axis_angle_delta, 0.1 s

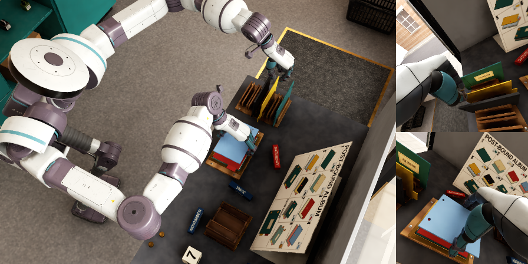R 774 72 945, -1 1 -100, 97 -24 -2, 111, tips 21 -11 153, 30 120 154, 6 120 154. L 877 361 1015, 0 0 -100, -100 5 0, 2, tips 21 -42 153, 24 -74 155, 9 -54 93. Base. Camera 845 -683 2372, -14 47 -87, 97 25 -1

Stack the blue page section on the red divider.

right position: -0.1 0.1 -1.5; rotation: 0.32 0.91 -0.26 0.1; gripper: 9.5; thumb: 0.0 1.2 0.3; index: 0.0 -0.8 0.1; middle: 0.0 -0.4 0.0
left position: -0.1 0.0 0.0; thumb: 0.0 0.0 0.0; index: 0.0 0.1 0.0; middle: -0.1 0.0 0.0
base: 0.0 0.0 0.0
